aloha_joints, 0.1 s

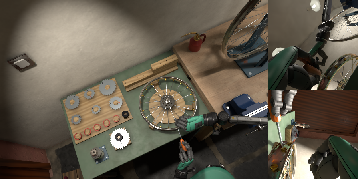R joints 51 47 -72 98 -25 9 25, 553 -23 148, 83 36 -42, -25 92 31, 0, tips 21 44 80, 18 46 124, 6 44 75, -10 40 66, -23 39 60. L joints 11 14 -48 61 15 77 -36, 442 9 56, 92 -31 22, 34 40 -85, 11, tips 15 -32 124, 24 -58 125, 7 -58 125, -10 -43 56, -22 -41 51. Torso joints 331. Base. Camera 387 207 1181, 39 -13 -91, -54 -83 -11
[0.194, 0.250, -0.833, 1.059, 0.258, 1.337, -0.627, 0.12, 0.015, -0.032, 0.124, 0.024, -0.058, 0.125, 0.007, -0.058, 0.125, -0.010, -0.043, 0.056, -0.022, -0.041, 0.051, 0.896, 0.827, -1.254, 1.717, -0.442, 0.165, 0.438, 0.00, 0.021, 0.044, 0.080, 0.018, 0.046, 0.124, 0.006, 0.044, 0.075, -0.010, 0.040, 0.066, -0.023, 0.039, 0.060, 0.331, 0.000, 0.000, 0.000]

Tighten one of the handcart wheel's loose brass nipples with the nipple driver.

[0.200, 0.225, -0.831, 1.024, 0.279, 1.374, -0.585, 0.00, 0.018, -0.052, 0.117, 0.021, -0.047, 0.121, 0.006, -0.048, 0.120, -0.010, -0.043, 0.056, -0.022, -0.041, 0.051, 0.895, 0.827, -1.253, 1.715, -0.441, 0.166, 0.437, 0.00, 0.021, 0.044, 0.080, 0.017, 0.047, 0.125, 0.006, 0.044, 0.075, -0.010, 0.040, 0.067, -0.023, 0.039, 0.060, 0.331, 0.000, 0.000, 0.000]
